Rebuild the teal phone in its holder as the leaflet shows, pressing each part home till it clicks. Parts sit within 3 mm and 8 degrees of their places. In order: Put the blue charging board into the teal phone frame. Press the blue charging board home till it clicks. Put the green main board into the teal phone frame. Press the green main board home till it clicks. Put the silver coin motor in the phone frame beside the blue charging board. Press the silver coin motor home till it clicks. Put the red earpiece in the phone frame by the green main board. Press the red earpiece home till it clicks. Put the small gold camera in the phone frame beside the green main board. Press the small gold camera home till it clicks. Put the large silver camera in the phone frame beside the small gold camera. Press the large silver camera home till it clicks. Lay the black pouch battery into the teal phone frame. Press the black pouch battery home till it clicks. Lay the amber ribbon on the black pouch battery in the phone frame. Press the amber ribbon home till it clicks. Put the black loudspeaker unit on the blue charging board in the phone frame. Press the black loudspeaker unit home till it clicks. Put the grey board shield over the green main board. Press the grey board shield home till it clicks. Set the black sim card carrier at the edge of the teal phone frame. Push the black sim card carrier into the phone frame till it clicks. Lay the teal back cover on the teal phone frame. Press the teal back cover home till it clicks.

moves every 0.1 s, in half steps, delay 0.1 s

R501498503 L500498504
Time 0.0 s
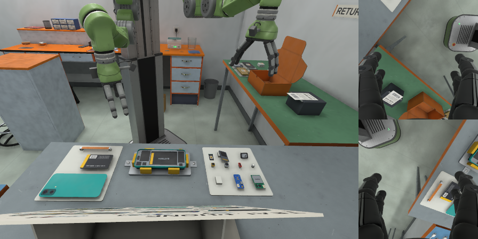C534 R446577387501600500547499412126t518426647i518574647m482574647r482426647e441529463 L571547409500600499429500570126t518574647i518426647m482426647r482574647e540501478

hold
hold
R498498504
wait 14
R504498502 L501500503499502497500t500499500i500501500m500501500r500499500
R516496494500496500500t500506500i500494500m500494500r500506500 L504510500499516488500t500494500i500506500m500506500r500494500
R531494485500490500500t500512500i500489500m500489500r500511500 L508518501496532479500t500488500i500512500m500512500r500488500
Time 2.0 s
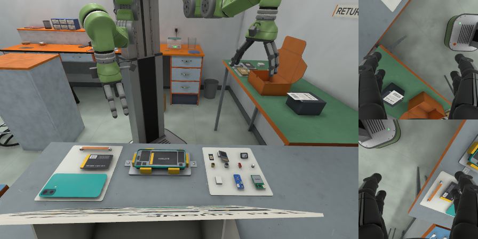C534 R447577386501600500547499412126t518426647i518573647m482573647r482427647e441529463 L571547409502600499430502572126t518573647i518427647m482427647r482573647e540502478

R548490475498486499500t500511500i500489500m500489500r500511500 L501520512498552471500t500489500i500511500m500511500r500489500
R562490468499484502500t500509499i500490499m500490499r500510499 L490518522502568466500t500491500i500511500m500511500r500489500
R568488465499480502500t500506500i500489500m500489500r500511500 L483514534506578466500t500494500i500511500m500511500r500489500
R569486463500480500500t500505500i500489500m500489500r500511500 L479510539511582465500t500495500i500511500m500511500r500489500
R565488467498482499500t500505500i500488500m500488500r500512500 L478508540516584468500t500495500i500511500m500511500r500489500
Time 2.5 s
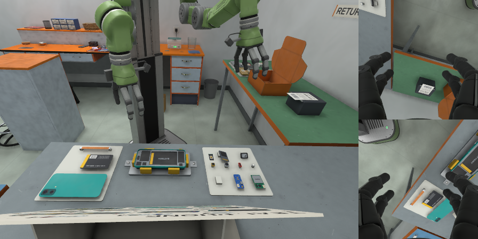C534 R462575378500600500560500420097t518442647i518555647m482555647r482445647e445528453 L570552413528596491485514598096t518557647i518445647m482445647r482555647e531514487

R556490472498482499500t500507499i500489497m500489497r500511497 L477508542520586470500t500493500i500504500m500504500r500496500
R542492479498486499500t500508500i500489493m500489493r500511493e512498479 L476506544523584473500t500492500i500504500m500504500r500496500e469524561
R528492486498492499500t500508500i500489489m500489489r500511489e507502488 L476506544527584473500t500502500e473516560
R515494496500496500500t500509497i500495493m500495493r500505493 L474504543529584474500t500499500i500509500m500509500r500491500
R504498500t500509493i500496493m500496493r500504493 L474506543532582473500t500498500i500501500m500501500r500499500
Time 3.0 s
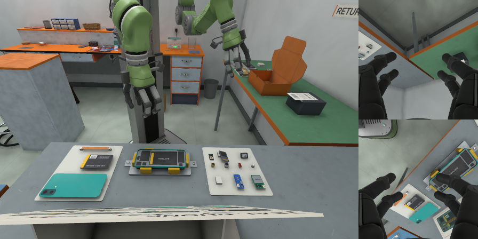C534 R474573371500600500570500428067t518454646i518536638m482536638r482464638e450526443 L564554424542589481562488578082t518552647i518454647m482454647r482546647e521523505

Rt500508492 L474504543532582473500i500502500m500502500r500498500
Rt500505493 L475504541534582473500t500496500i500497500m500497500r500503500
Rt500504494 L475502541535582474500
Rt500503498i500499500m500499500r500501500 L477502542534580472500
Rt500502502i500495499m500495499r500505499 L477504542534580472500
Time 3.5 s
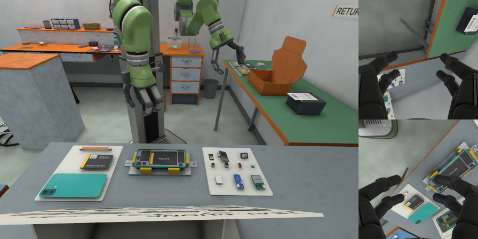C534 R474573371500600501570500429053t518465635i518534633m482534633r482466633e451526443 L557554434546584472588453504075t518546647i518455647m482455647r482545647e515527521

Rt500500499i500501500m500501500r500499500e499494502 L475502541537580470500e489518550
Rt500500497i500502500m500502500r500498500 L475502541537578470500
L478502540537578470500e492512549
L476502540536580468500e491508551
L476502540536580468500e493508551
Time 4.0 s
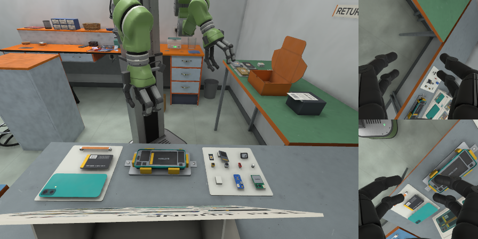C534 R474573371500600500570500428052t518466634i518534633m482534633r482466633e451525443 L551555445546582466546445431076t518546647i518455647m482454647r482545647e512530537

L479502539537578466500e493502550
Re500498500 L479502539535578465500e494508548
L477502538535576465500
L479502537536574463500
L481500533532568466500
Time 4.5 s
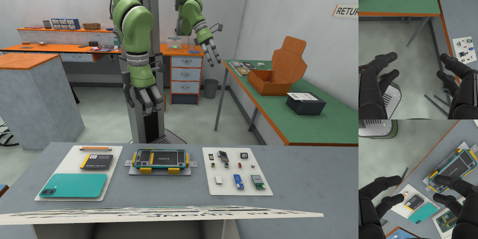C534 R474573371500600500570500428052t518466633i518534633m482534633r482466633e451525443 L544556455545580459468472409076t518546647i518454647m482454647r482545647e510531551

L483500529527560473500
L488502523520544478500
L491502516514530484500
L494500508506516492500
hold
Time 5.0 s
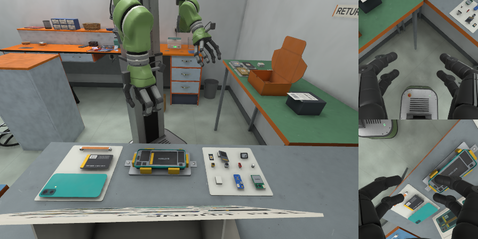C534 R475573371500600500570500428052t518466633i518534633m482534633r482466633e451525443 L541556460543579456429500430076t518546647i518454647m482454647r482545647e509528561

hold
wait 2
R498496504 L500498504
R498496505
L498498504
hold
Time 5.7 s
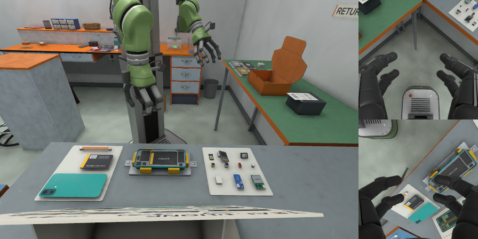C534 R474572371500600500570500428052t518466633i518534633m482534633r482466633e451525443 L541556460543579456428500430076t518546647i518454647m482454647r482545647e509528562

hold
hold
B502501497
B507503489
B515506478
B524509467
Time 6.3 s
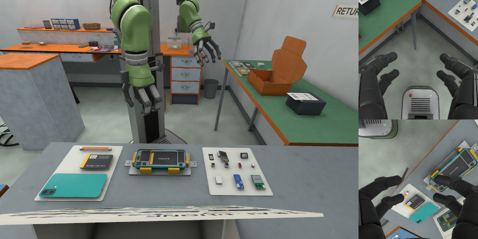C534 R473572371500600500569500428052t518466633i518534633m482534633r482466633e451525443 L540556459543579455428500431076t518546647i518454647m482454647r482545647e511528561

B531512456
B538514447
B544516439
B548518432
B551518427
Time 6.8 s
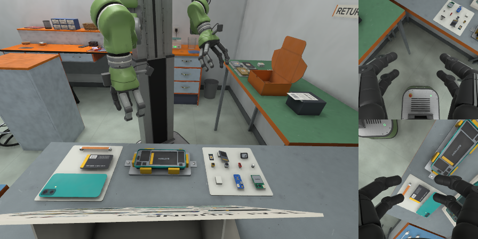C534 R463572362500600500555500417052t518466633i518534633m482534633r482466633e454525437 L545556437534579448417500445076t518546647i518454647m482454647r482545647e534528543

B554519424
B555519423
B554519423
B552518426
B549517430
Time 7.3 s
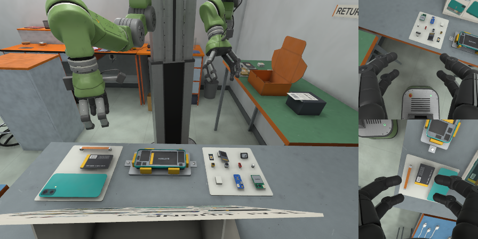C534 R444572352500600500529500404052t518466633i518534633m482534633r482466633e456525427 L544556401518579441404500471076t518546647i518454647m482454647r482545647e563528505

B545516436
B540515443
L498498505 B534513451
B527510461
B520507472
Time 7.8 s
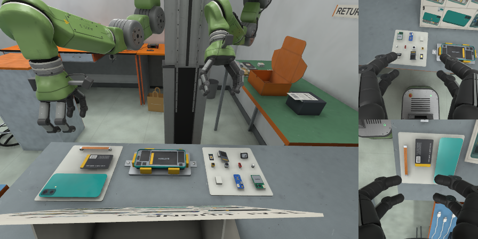C534 R426573349500600500506500400052t518466633i518534633m482534633r482466633e455525419 L535556372503579438400500494076t518546647i518454647m482454647r482545647e578528470

B511505484
hold
hold
hold
hold
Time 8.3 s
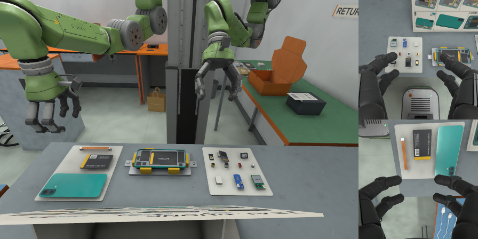C534 R422573349500600500500500400052t518466633i518534633m482534633r482466633e455525417 L532556366500579438400500500076t518546647i518454647m482454647r482545647e581528461

hold
hold
hold
hold
hold
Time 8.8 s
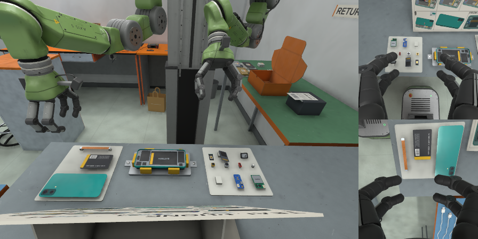C534 R422573349500600500500500400052t518466633i518534633m482534633r482466633e455525417 L532556366500579438400500500076t518546647i518454647m482454647r482545647e580528461

hold
R501500503 L501502503
R502512501e499512497 L502512501e498512499
R502528501e500528500 L502528501e498530499
R502542501e500542500 L500542500e500540500
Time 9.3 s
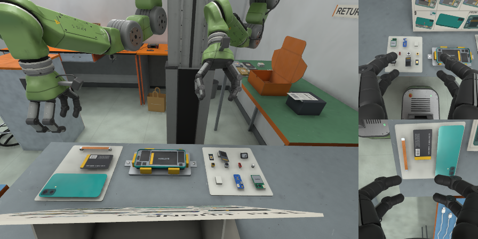C534 R422574349500600500500500400052t518466633i518534633m482534633r482466633e455526417 L532557367500579438400500500076t518546647i518454647m482454647r482545647e580529461

R502548501e500548500 L500548500e502544501
R501548503e500548500 L501548503e502546501
R501544503e500546500 L502546505e502546501
R501536503e500540500 L501536503e500544500
R501522503e499528497 L501522503e497534497
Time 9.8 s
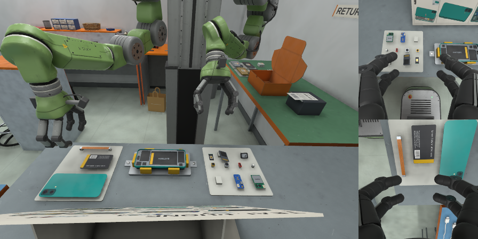C534 R422587349500600500500500400052t518466633i518534633m482534633r482466633e455538417 L532570367500579438400500500076t518546647i518454647m482454647r482545647e581541461

hold
hold
hold
hold
hold
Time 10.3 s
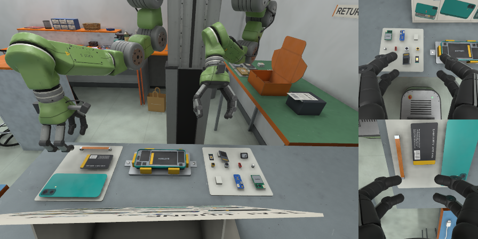C534 R422590349500600500500500400052t518466633i518534633m482534633r482466633e455542417 L532573367500579438400500500076t518546647i518454647m482454647r482545647e580546461

L506502485t500495497i500505496m500504496r500495496
Re500498500 L515508467t500491491i500510488m500510488r500490488e479522488
L521520452t500489486i500512484m500513484r500488484
L525534443t500489487i500511488m500511488r500489488
L529542434t500492492i500510494m500510494r500490494
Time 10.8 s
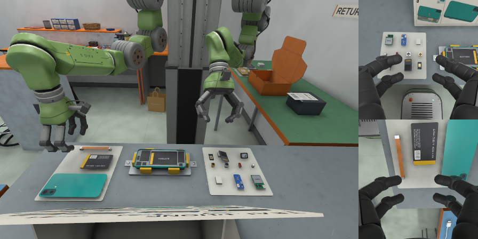C534 R422590349500600500500500400052t518466633i518534633m482534633r482466633e455542417 L535576358500579438400500500051t518535636i518467634m482467634r482533634e576549459

L533548431t500495497i500510499m500510499r500490499
L532548429t500497499i500505500m500505500r500495500
L532550429t500495500i500505500m500505500r500495500
L532550429t500494500i500504500m500504500r500496500
L531548430t500497500i500501500m500501500r500499500
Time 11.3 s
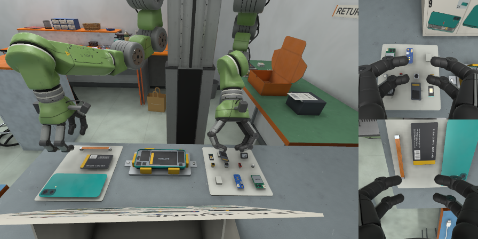C534 R422590349500600500500500400052t518466633i518534633m482534633r482466633e455542417 L543590338500579439400500500032t518525631i518478631m482478631r482522631e569554450

L526542441t500497499i500503498m500503498r500497498
L520534454t500499500i500501500m500501500r500499500
L515524472i500501500m500502500r500499500
L509514484t500498499i500504499m500505499r500495499
Lt500499500i500501500m500501500r500499500
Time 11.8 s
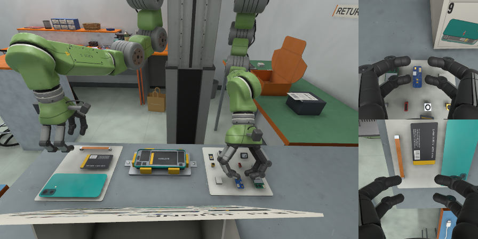C534 R422590349500600500500500400052t518466633i518534633m482534633r482466633e455542417 L549600325500579439400500500026t518522630i518480630m482481630r482520630e566557439

L502500501t500498501i500499501m500498501r500501501
Lt500499501m500497501
hold
L501500503r500501500
L501510503
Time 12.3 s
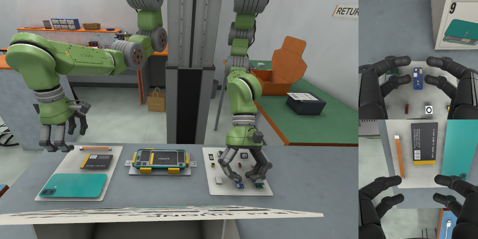C534 R422590349500600500500500400052t518466633i518534633m482534633r482466633e455542417 L549600324500579438400500500024t518520631i518480631m482480631r482519631e566557438

L500522504
L500522504
L501514503t500497500i500503500m500503500r500497500
L501508503t500495500i500505500m500505500r500495500
Lt500495500i500505500m500505500r500495500
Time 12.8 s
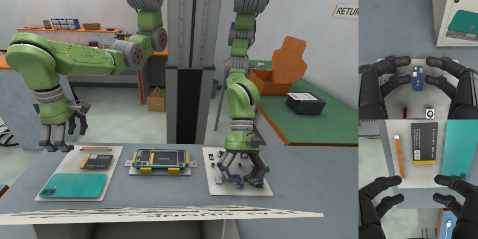C534 R422590349500600500500500400052t518466633i518534633m482534633r482466633e455542417 L549604325500579438400500500021t518518631i518482631m482481631r482519631e566558439

Lt500496500i500505500m500505500r500495500
L502500501t500497500i500505500m500505500r500495500
Lt500497500i500505500m500501500r500499500
Lt500497500i500505500m500500499r500500499
Lt500496500i500505500
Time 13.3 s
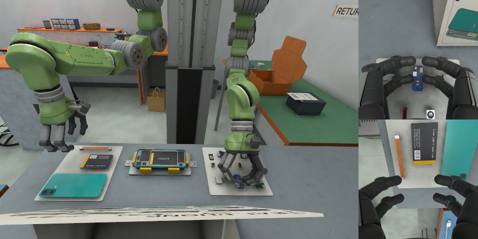C534 R422590349500600500500500400052t518466633i518534633m482534633r482466633e455542417 L549605325500579438400500500007t518512631i518489631m482485632r482515632e566559439

L501498503t500496500i500505500
Lt500496500i500505500
Lt500496500
L501492503t500496500
L502486501t500500498i500504497m500503498r500497498
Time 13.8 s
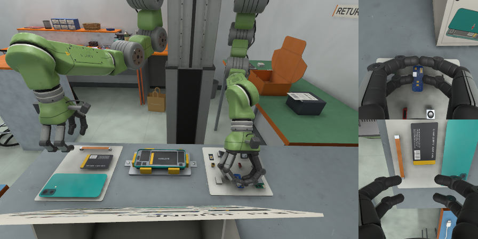C534 R422590349500600500500500400052t518466633i518534633m482534633r482466633e455542417 L549605325500579438400500500000t518507632i518494632m482485631r482515631e566559439

L502478501t500500498
L501474503t500499498i500505497m500505499r500495499
L501480503m500505499r500495499
hold
hold
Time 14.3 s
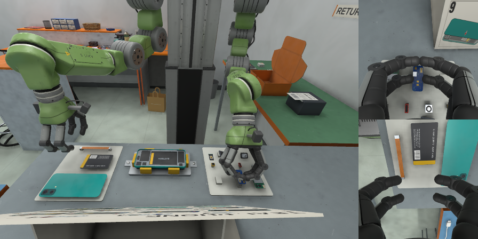C534 R422590349500600500500500400052t518466633i518534633m482534633r482466633e455542417 L549600325500579438400500500000t518508630i518495631m482485631r482515631e566557439

hold
L489488506501498498500
L475478513
L455480522500500496500
L440490528499500493500i500503498
L426496535499498493500
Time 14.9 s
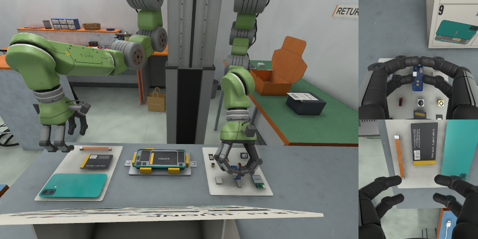C534 R422590349500600500500500400052t518466633i518534633m482534633r482466633e455542417 L544597327502579438400502499000t518508631i518495631m482485631r482515631e566557439

L418498538501498494500
L415498539501500492500
L416500537501500492500t500499499
L418500536501498494500
L428500534501498494500
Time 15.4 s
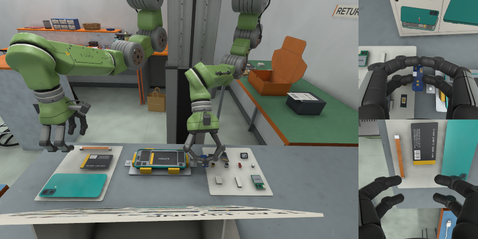C534 R422590349500600500500500400052t518466633i518534633m482534633r482466633e455542417 L521596337509578438401510498000t518508631i518495631m482485631r482515631e561556437

L442502527500500496500
L456504520
L474504515500500500500
L487502510
hold
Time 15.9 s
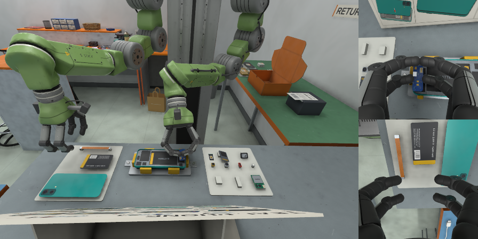C534 R422590349500600500500500400052t518466633i518534633m482534633r482466633e455542417 L507597343513578438401514497000t518508630i518496630m482485631r482515631e555555435

L501500503
hold
hold
L502502501i500502499
L504506502
L504506502
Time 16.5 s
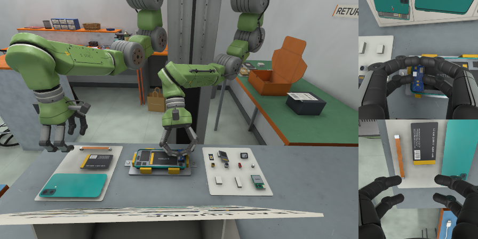C534 R422590349500600500500500400052t518466633i518534633m482534633r482466633e455542417 L506598343513578438401514497000t518508630i518496630m482485631r482515631e554555435

L504506502t500499499i500502498
hold
L501502503
Lt500502500i500498500m500503498r500497498
Lt500507501i500490501m500499499r500500499
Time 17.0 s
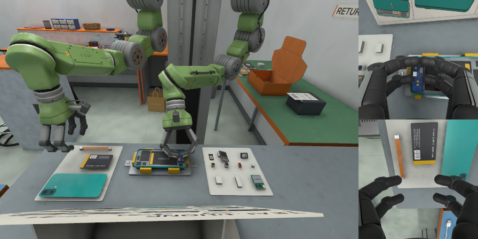C534 R422590349500600500500500400052t518466633i518534633m482534633r482466633e455542417 L506600344513578438401514497000t518509630i518495630m482485631r482515631e555556435

Lt500510501i500486501m500497499r500503499
Lt500508500
hold
hold
hold
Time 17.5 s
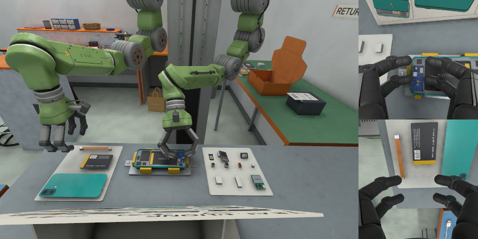C534 R422590349500600500500500400052t518466633i518534633m482534633r482466633e455542417 L506600344513578438401514497022t518519630i518481631m482482630r482518630e555556435

L502498501t500499500
L502492501i500501499
L504488502t500502500i500498499m500497500r500503500
L503486503t500508500i500492500m500491500r500509500
L501488503t500511500i500489500m500488500r500512500
L501492503m500491500r500509500
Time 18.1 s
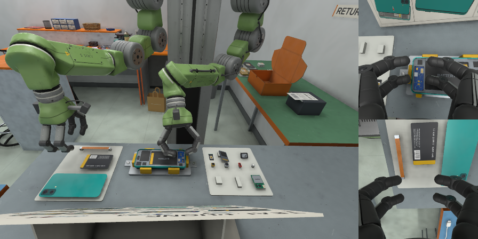C534 R422590349500600500500500400052t518466633i518534633m482534633r482466633e455542417 L506597344512578438401513497031t518524630i518477631m482477630r482523631e555555435

Lt500504501
R502498501 Lt500501500
L502500501
L504500502
L508500501501500498500
L517500501
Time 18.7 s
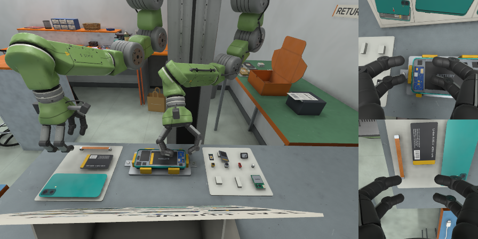C534 R422590349500600500500500400052t518466633i518534633m482534633r482466633e455542417 L506597344513578438401514497043t518530630i518470630m482470631r482530631e555555435

L526502501500502496500
L532504501500504496500
L528502501
L522500501501502498500
L513504501
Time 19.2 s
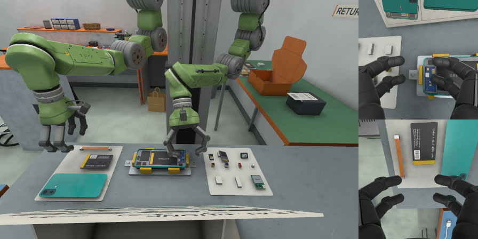C534 R422590349500600500500500400052t518466633i518534633m482534633r482466633e455542417 L512598343514578439401516499043t518530630i518470630m482470631r482530631e558556437

L504510502
L497516501498502499500
L496520500498506499500
L498526499500508500500
L503536499503510499500r500504503
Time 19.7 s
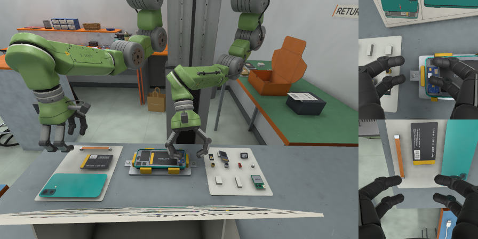C534 R422590349500600500500500400052t518466633i518534633m482534633r482466633e455542417 L513600343513577438401517501043t518530630i518470630m482470631r482526628e558557437

L504544500501512498500r500507505
L508550501502510496500r500509508
L512552503502506495500r500513510
L514554504501504492500r500515512
L515552505501502492500r500518514
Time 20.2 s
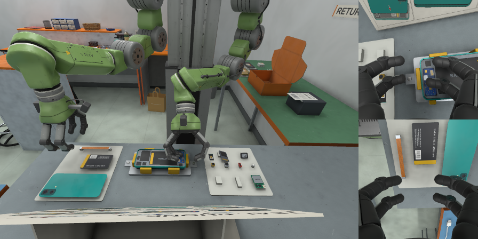C534 R422590350500600500500500400052t518466633i518534633m482534633r482466633e455542417 L511602342504577437401514510043t518530630i518470630m482470631r482521622e560557438

L515552505r500521515
Lr500523515
Lr500524515
L515548505500498489500
L518520508500486489500r500525514
